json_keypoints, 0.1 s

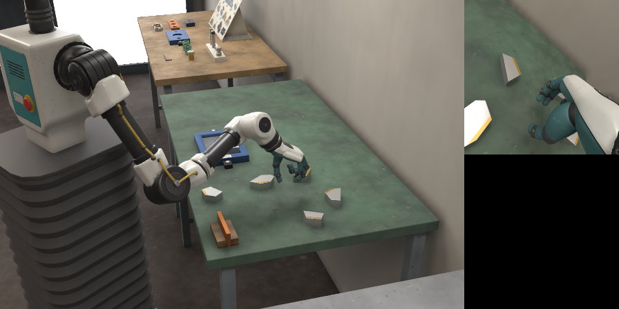R 465 -438 75, 0 -1 -100, 85 -53 0, 42, tips 15 18 125, 24 75 125, 7 75 126, -10 40 66, -21 39 60. Base. Camera -645 -1287 918, 63 61 -48, 69 -73 -3
{"arm": {"points": [465.0, -436.9, 195.5, 438.2, -421.2, 75.5, 490.9, -454.1, 75.5], "thumb": [15.1, 18.0, 124.7], "index": [23.6, 75.2, 125.0], "middle": [6.6, 75.0, 125.7], "ring": [-9.8, 39.9, 66.1], "little": [-21.4, 39.2, 59.7]}, "base": [0.0, 0.0, 0.000]}

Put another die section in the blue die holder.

{"arm": {"points": [447.4, -475.5, 196.1, 417.3, -468.8, 76.1, 477.4, -483.7, 76.1], "thumb": [15.1, 18.1, 124.7], "index": [23.7, 74.6, 124.9], "middle": [6.6, 75.0, 125.3], "little": [-21.2, 39.2, 59.0]}, "base": [0.0, 0.2, 0.000]}
